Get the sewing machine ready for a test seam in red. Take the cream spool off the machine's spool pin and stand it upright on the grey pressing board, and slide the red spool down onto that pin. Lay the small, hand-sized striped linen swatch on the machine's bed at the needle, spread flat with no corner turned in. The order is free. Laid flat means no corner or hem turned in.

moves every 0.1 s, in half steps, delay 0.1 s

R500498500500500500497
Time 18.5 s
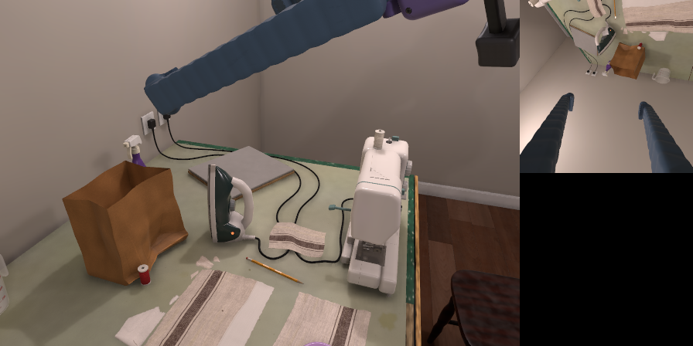C529 R486523371446535576432535436190e628420304

R509502509498506502500
R522510522494512503494
R535518535488520505500
R546522546483526509495
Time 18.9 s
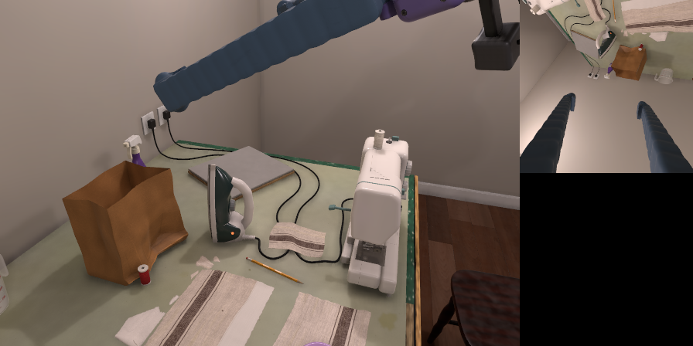C529 R489525374450537578427531439182e627420304

R548524548483530509500
R550526548483532509495
R548526548483532509500
R550526548485532509495
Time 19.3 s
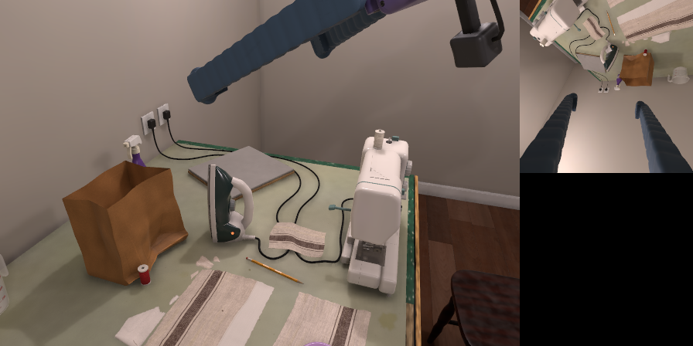C529 R500531385464545582414518453172e625420303

R550524546485532509500
R547524544483532509495
R549524544483532509500
R547524542485532511495
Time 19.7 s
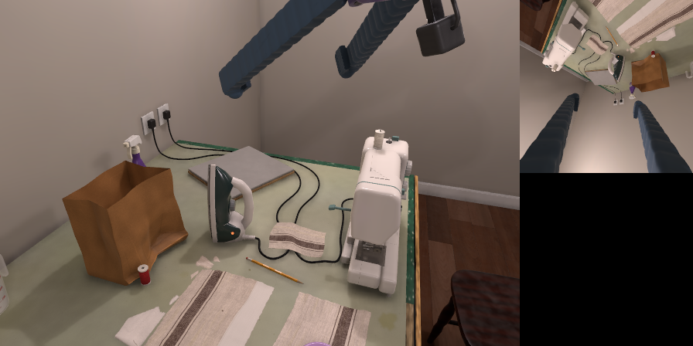C529 R510537395480553582404506472162e621420302

R545524540485532511500
R545524540485532511494
R545522538487530511500
R543522536487530511495
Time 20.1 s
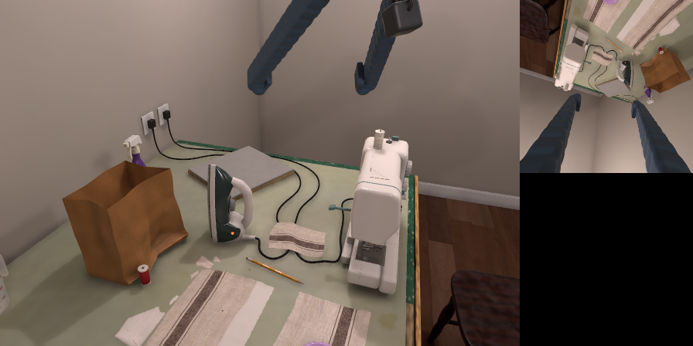C529 R520543404494563578400496496151e617419302

R541522534487530513500
R539522533487530513495
R540520529489532513500
R540520525489532513495
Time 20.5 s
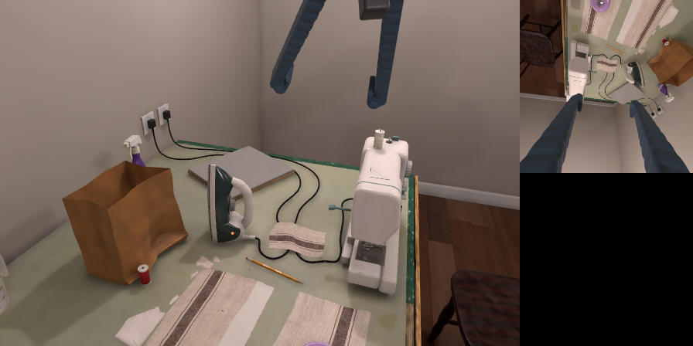C529 R529548412504571570403486519141e613419303

R536520525489530513500
R536518523489530513495
R532516521491530515500
R530516521491530515495
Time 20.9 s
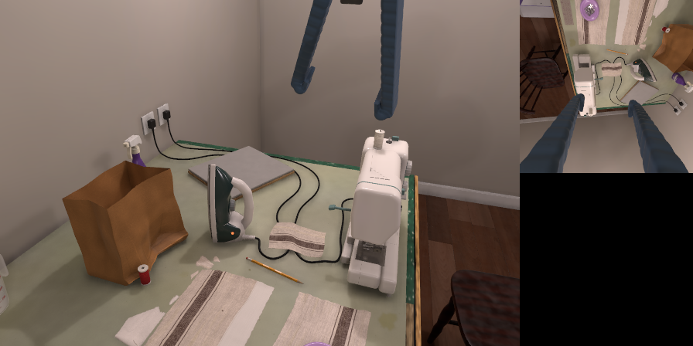C529 R537553417511578561412479543131e609420306

R530514523491530515500
R530514525491530515495
R528512526493530515500
R528510526493530515495
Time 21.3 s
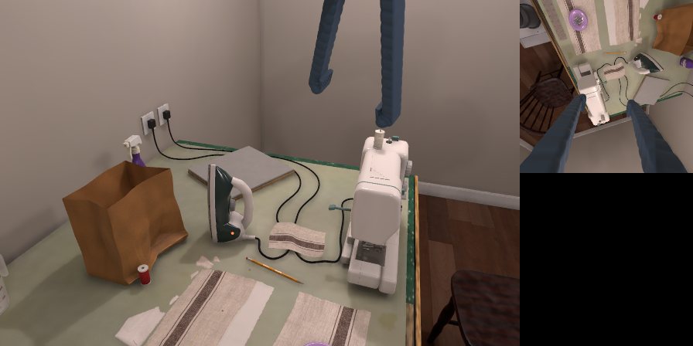C529 R543557422514585552427473563122e606420309

R528508526493530517500
R526508528493530517495
R524506528495530518500
R522506530495530516494
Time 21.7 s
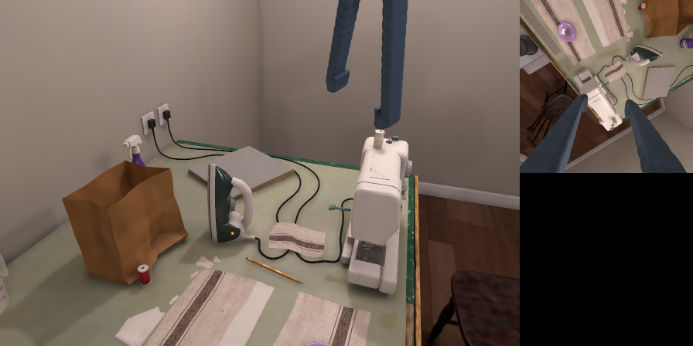C529 R549559428512590542448470580112e605420313

R522502530495530516500
R519502532497530518495
R519500534497530518500
R521498534497530518495
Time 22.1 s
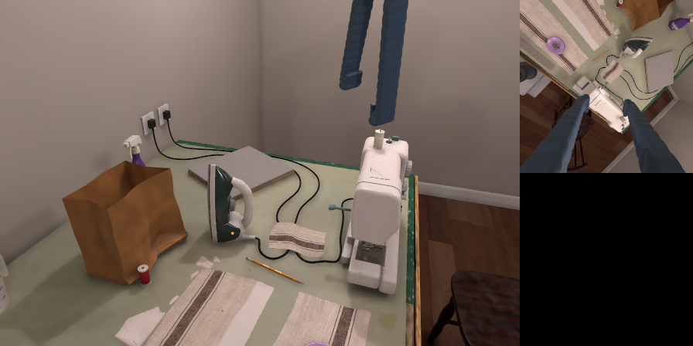C529 R553560436508593535472469591101e604421318

R521496538499530518500
R523494538499530518495
R525490540499530518500
R529490543499530518495
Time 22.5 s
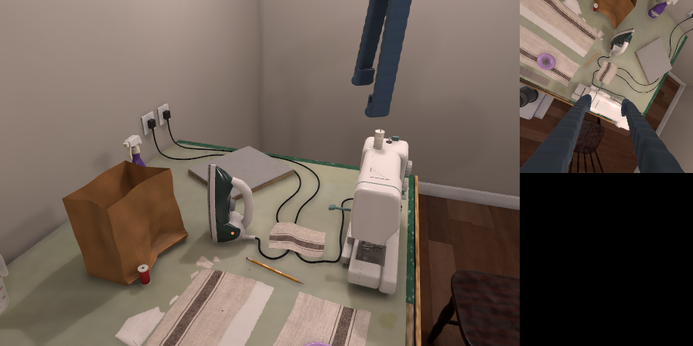C529 R557560444502595530498470595091e604421322

R530488547498530520500
R530486547500530520495
R532486549500530518500
R534484549500530518494
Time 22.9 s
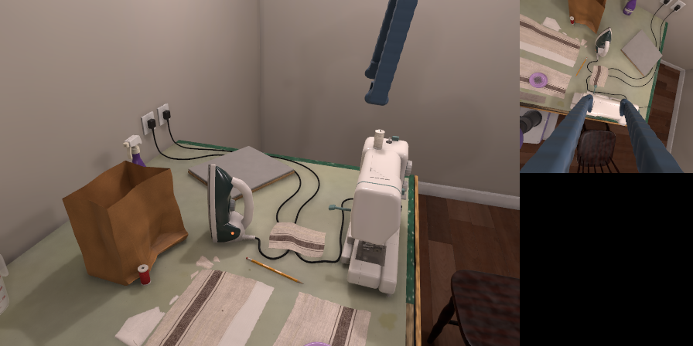C529 R564557454494596529524474593081e606422327

R536482551502530518500
R538480553502530518495
R538480553502530518500
R538480555502530518495
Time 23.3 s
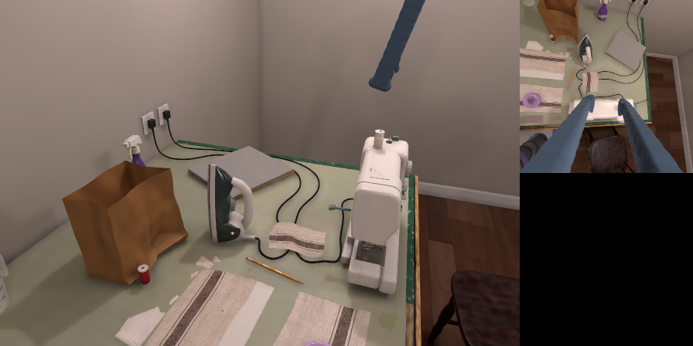C529 R572554465486594530548480585070e608423332

R540478555502530518500
R541476558502530518495
R541476558502530520500
R541476560504530520496
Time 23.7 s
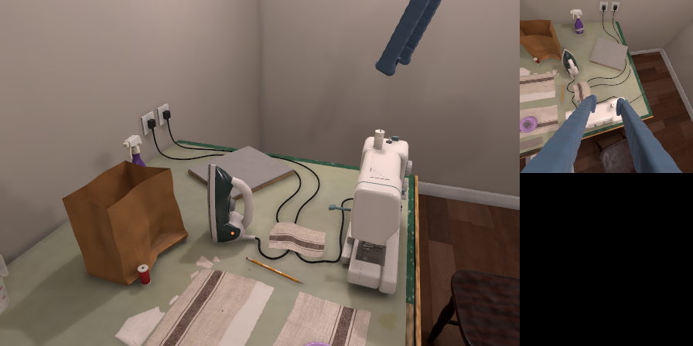C529 R580549478479591534568489572061e612424337

R542476556504528518500
R538476551505526516500
R529482543503520512500
R520488528501514506500
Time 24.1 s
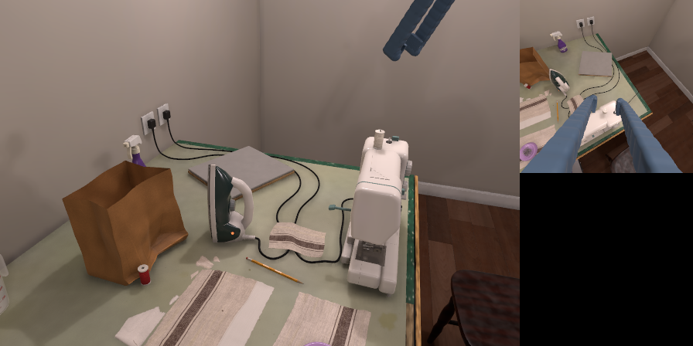C529 R589545490473588540582499557057e616425342

R509492515502508502500
R504494504502504500497
R502496498
hold
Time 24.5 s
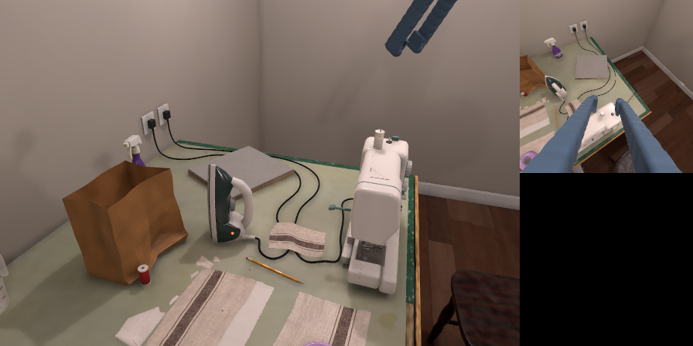C529 R591543493473587542585500553054e616426344

hold
hold
R500498500
hold
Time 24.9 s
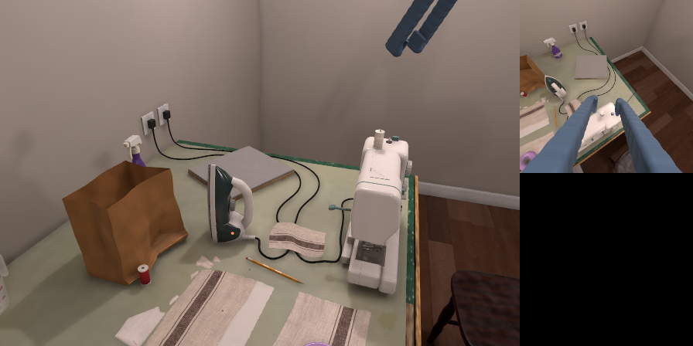C529 R591544493474587542585500553054e616425343

hold
R500496500
hold
hold
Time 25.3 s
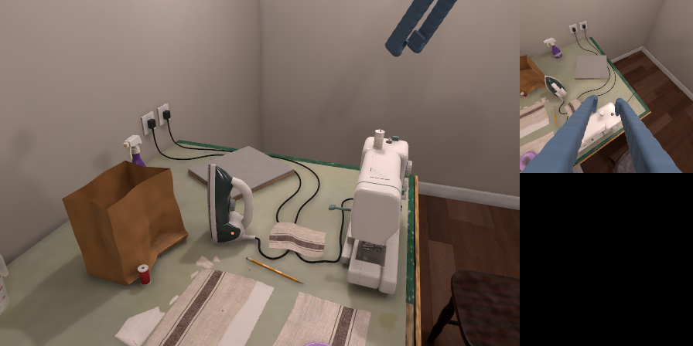C529 R590543493474587542585500553054e616425343

hold
R500500498
R500508498e500510498
R500520500e500524500
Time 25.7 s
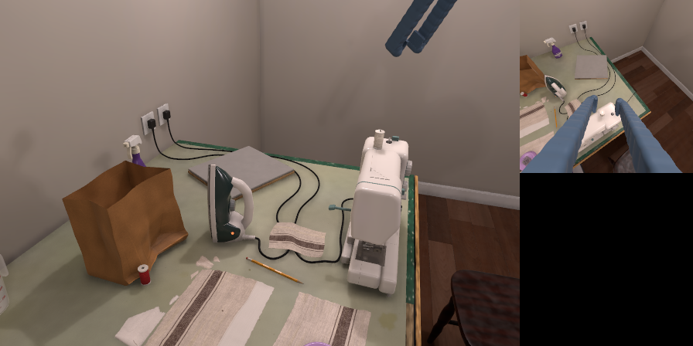C529 R590544492474587542585500553054e616425343

R502532500e500536500
R502540500e500540500
R500546500e500542502
R500548500e500542502
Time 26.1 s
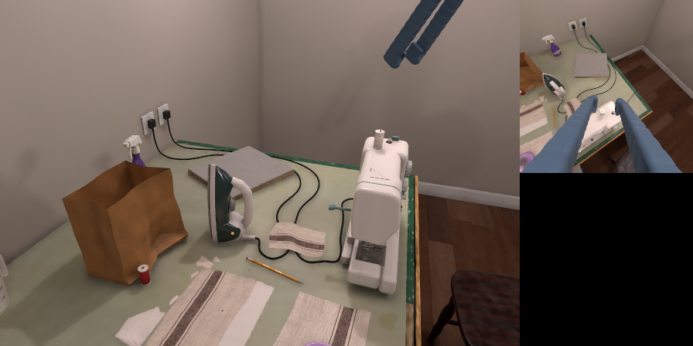C529 R590552492474587542585500553054e616432343

R500544500e500542500
R502538500e500542498
R502536500e500542498
R500538500e500542500
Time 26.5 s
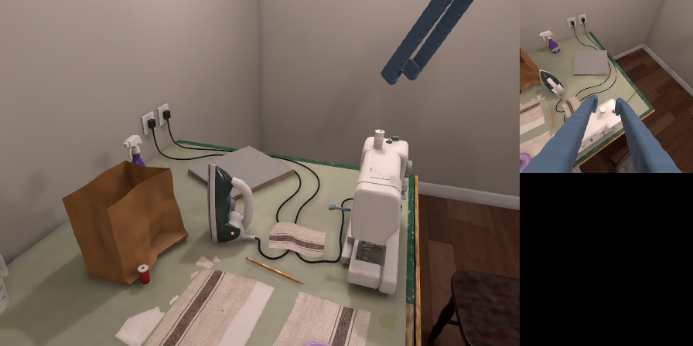C529 R590562493474587542585500553054e616442344

R500540500e500542500
R500540500e500542500
R502542500e500542500
R500540498e500542500
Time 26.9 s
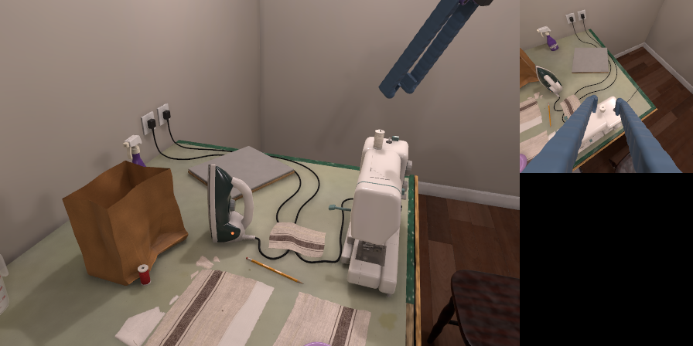C529 R590571493474587542585500553054e616451344

R500538498e500542498
R500536500e500542498
R502538500e500542500
R502542500e500542500
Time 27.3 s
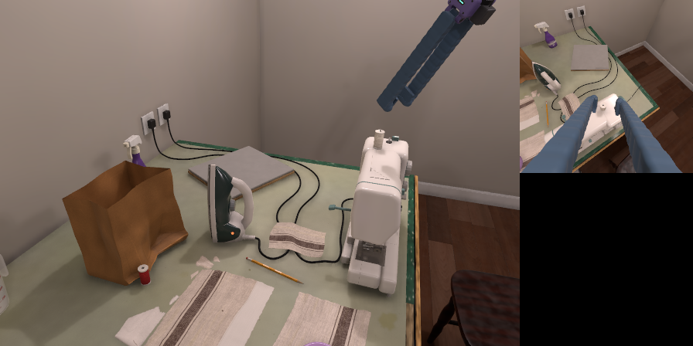C529 R590580493474587542585500553054e616460343

R500542500e500542500
R500538500e500542500
R500534500e500540498
R500528500e500540496
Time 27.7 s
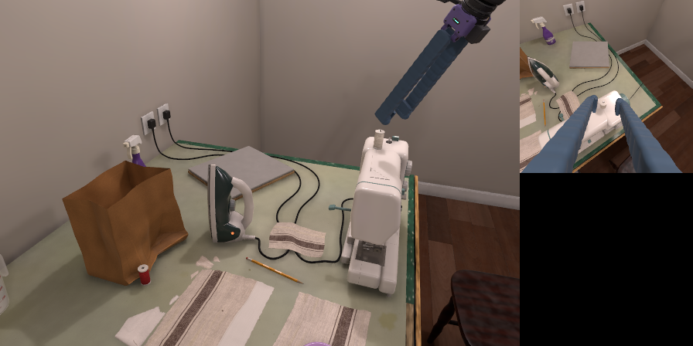C529 R590590493474587542585500553054e616469344

R500518500e500530496
hold
hold
hold
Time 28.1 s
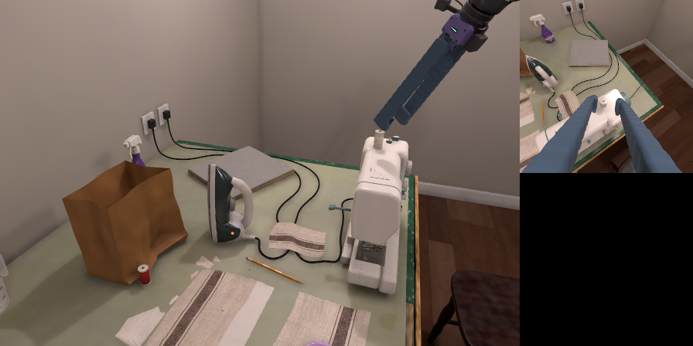C529 R590593493474587543585500553054e616476343

hold
hold
R494516505500500500497
R487532511500500500492
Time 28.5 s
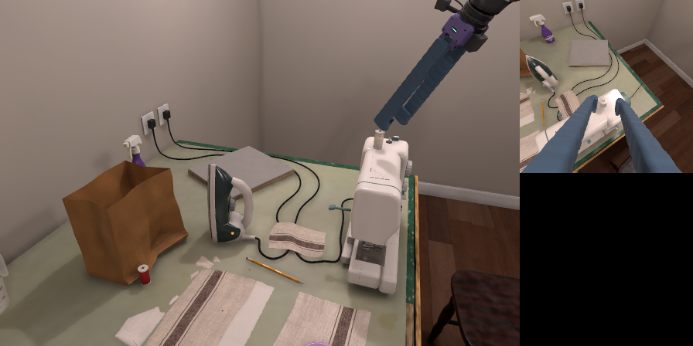C529 R590593493474587542585500553054e616475343

R483542517
R481542514500500500496
R483542515
R485540515
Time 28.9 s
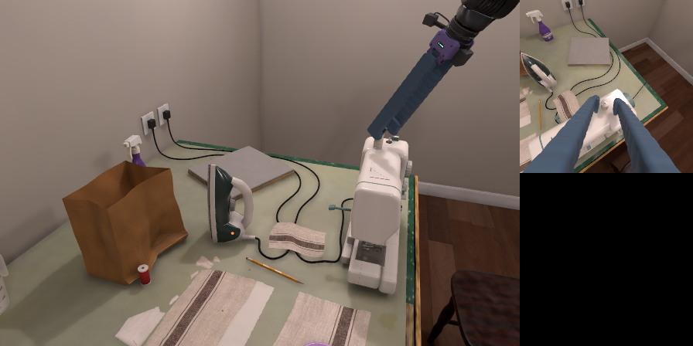C529 R586603496474587542585500553042e615477348

R489526511
R492516505
R496506502
hold
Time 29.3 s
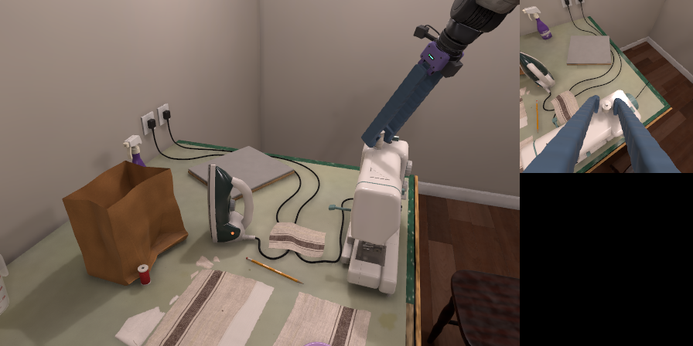C529 R584609498474587542585500553042e614479353

hold
R500496500502500500475
hold
R500498498
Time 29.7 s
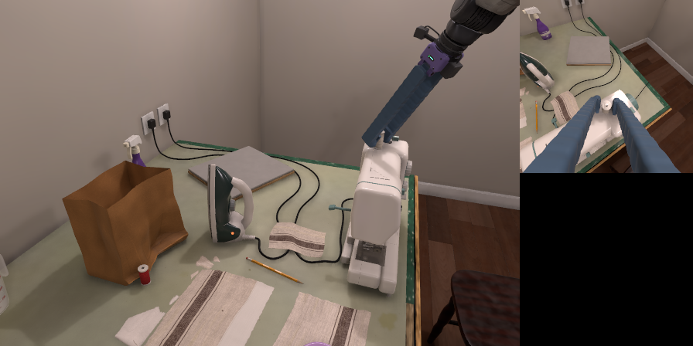C529 R584609498474586543585500553026e614479353

hold
hold
hold
R502472500
R502444500
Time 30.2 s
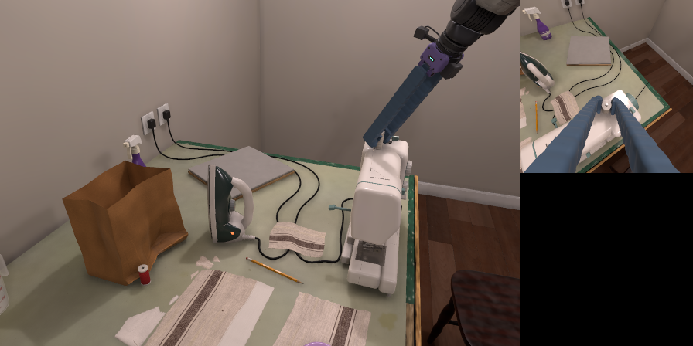C529 R584609498474586543585500553025e614478352

R500428498
R498426502
R490422505
R477424512
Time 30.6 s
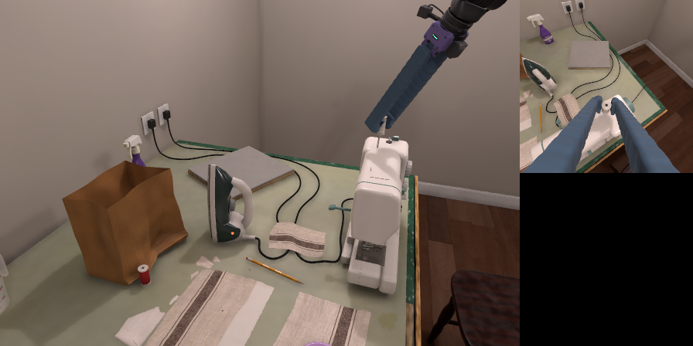C529 R584595498474587543585500553025e614477349

R447460530
R418498543
R406518548
R408518549
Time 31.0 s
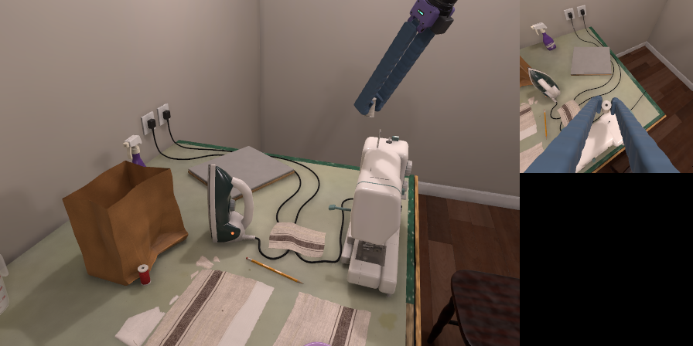C529 R573586504475587542585499552025e610479353

R410520547
R412526547
R412532545
R414536543
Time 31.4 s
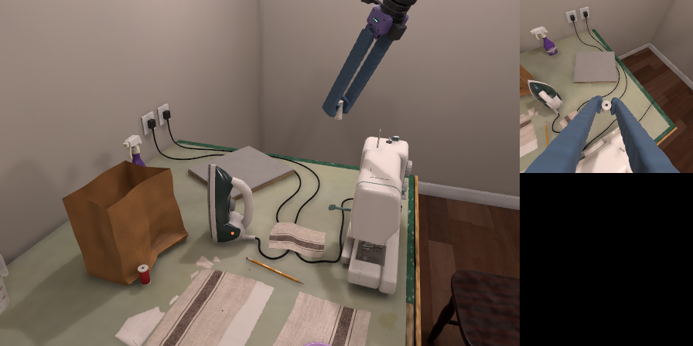C529 R553592514475587542585499552025e602485366

R416542543
R418544543
R420548542
R420552540
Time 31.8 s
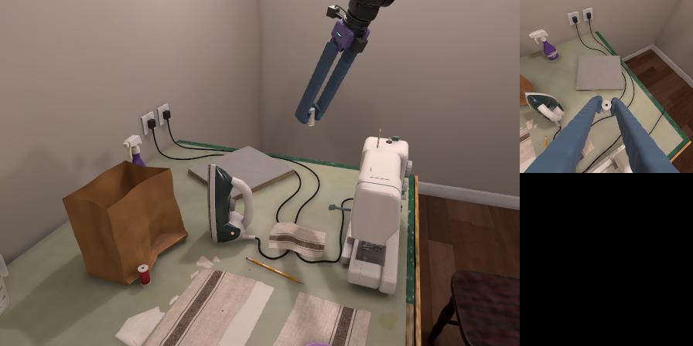C529 R534601524475587542585499552025e592493378

R422556540
R425558538502502502500
R429560538
R429562538
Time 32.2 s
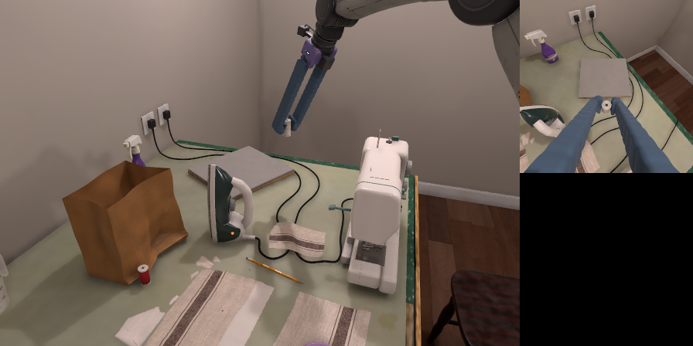C529 R517614533475587542585500552025e582504390

R429562538
R427562536
R429560536
R429562538
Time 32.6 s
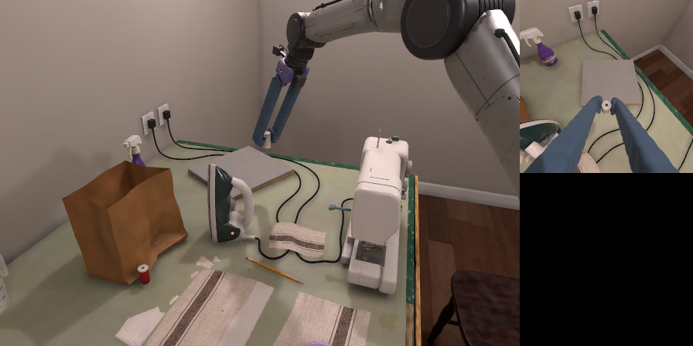C529 R501628541475588541586500552025e571518400

R429562538504502504500
R429562538
R433560535
R439564533
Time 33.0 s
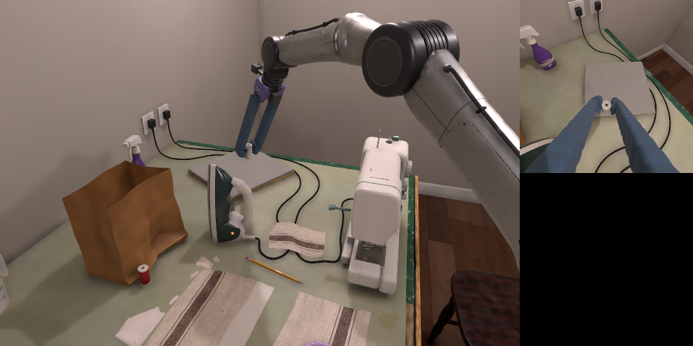C529 R485643549475587542586500551025e561536410

R452566526504500502500
R462564519
R477562514
R487564509
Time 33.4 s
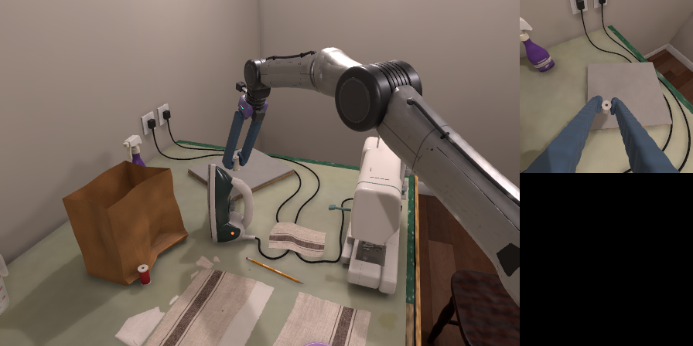C529 R474658555475587542586500551025e553553416

R494554503
R500538500
R502518498
hold
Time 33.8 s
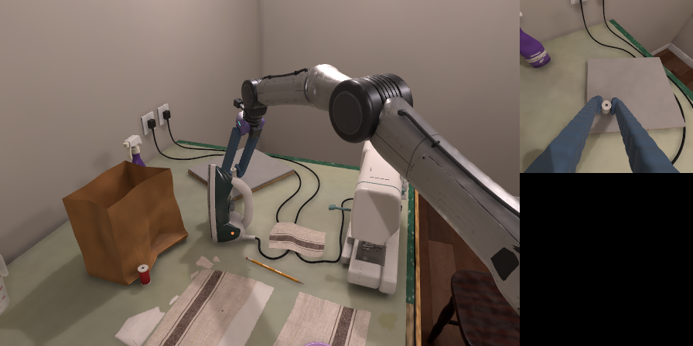C529 R472670556474586543586500551025e551559418

hold
hold
hold
hold
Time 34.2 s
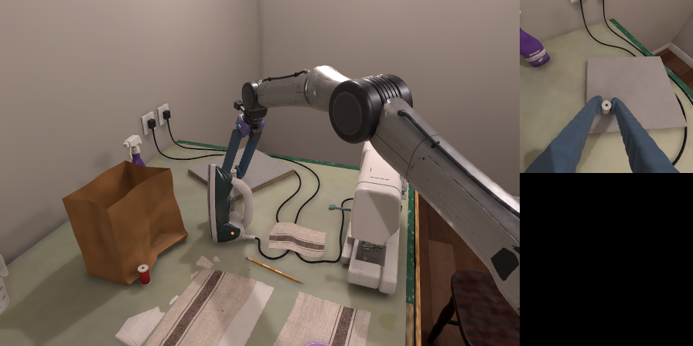C529 R472671556474587543586500551025e551559418

hold
R504496498
hold
hold
hold
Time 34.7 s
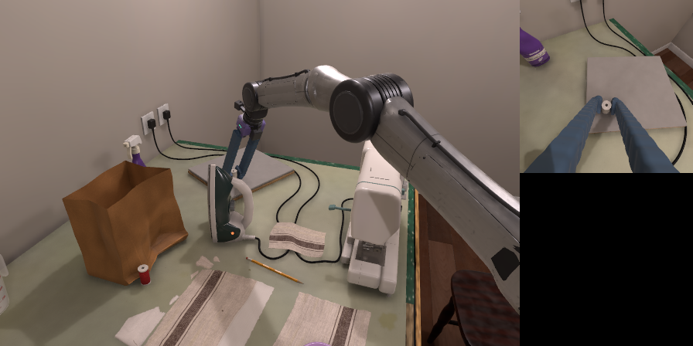C529 R472671556474587543586500551025e551559418

hold
R500500500
R500506500
R502508500
R502508498
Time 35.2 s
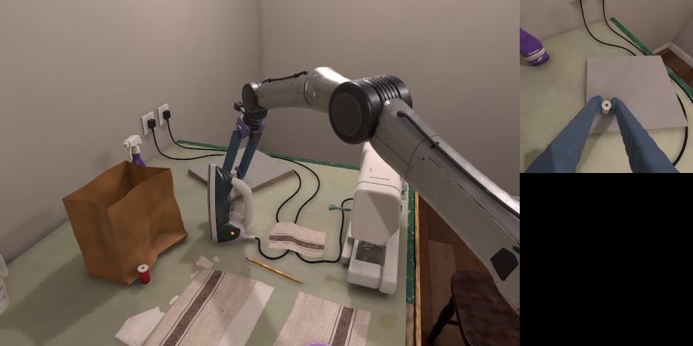C529 R472672556474587543586500551025e551560419

R502506498
R502496500
hold
hold
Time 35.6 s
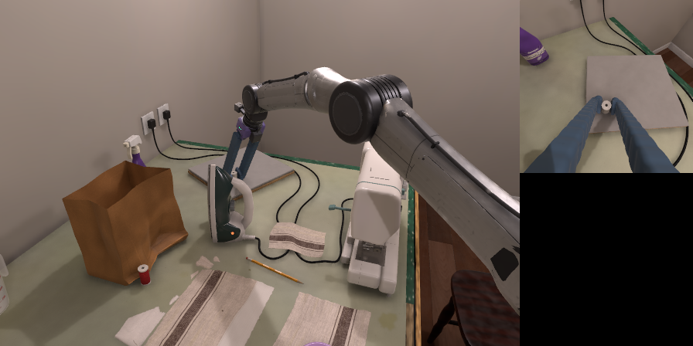C529 R472673556475587543586500551025e551559418

hold
hold
hold
R500496498500500500516
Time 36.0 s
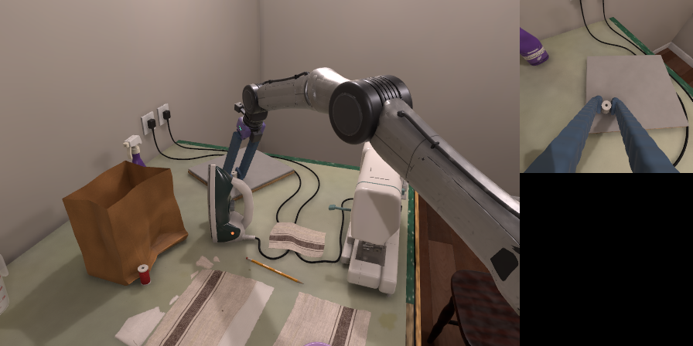C529 R472673556474586543586500551025e551560419

hold
hold
hold
R502492498
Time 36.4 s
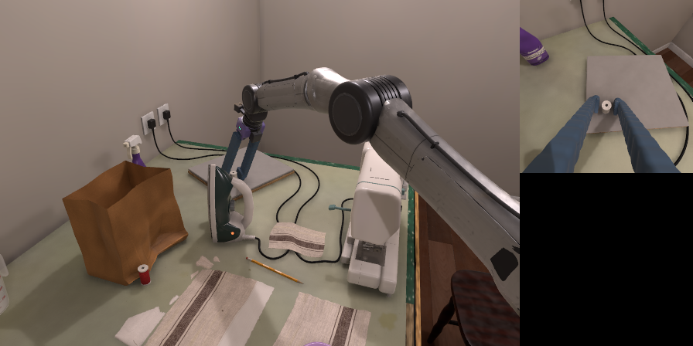C529 R472673556474587543586500551042e551560419

R509472489
R516448475
R517420461
R514410451498498500500
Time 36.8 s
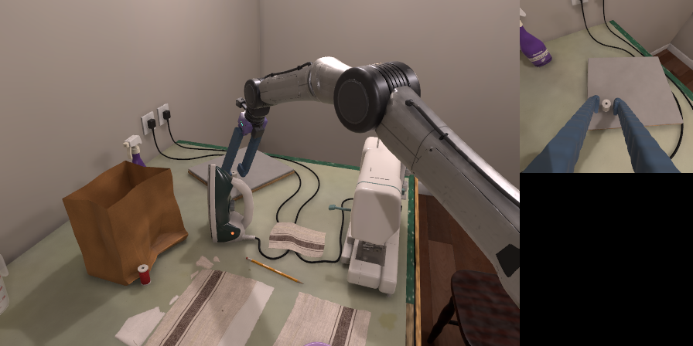C529 R474666553474586544586500551042e553553416

R500406446498494498500
R487404443498492498500
R477408442496492498500
R477408444496490500500
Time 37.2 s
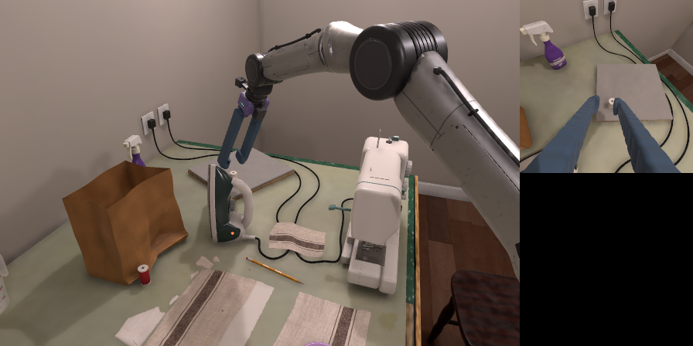C529 R473646541472586543584500555042e556534406

R479408444498490500500
R479408442498490500500
R473412438498490500500
R471418433496492500500
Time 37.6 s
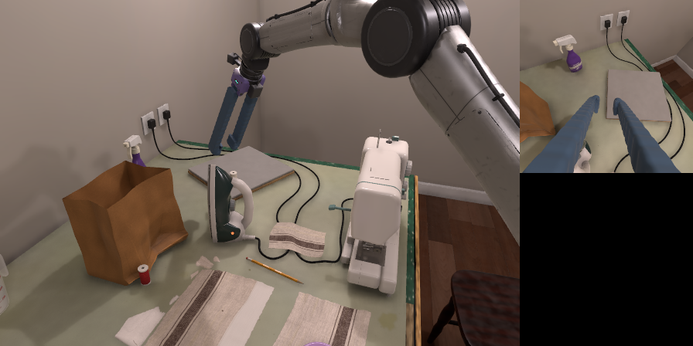C529 R467627528469586541580499560042e557522396

R470424427498492500500
R466434421498494500500
R465448413498496500500
R461460408498496500500
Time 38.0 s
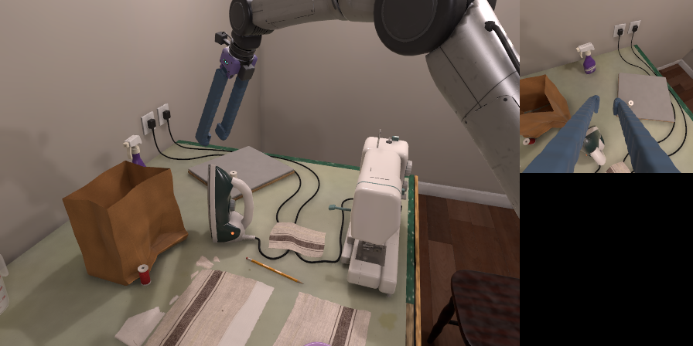C529 R460612512468586539577500564042e557511385

R460476404
R460488402
R464498399
R470504397
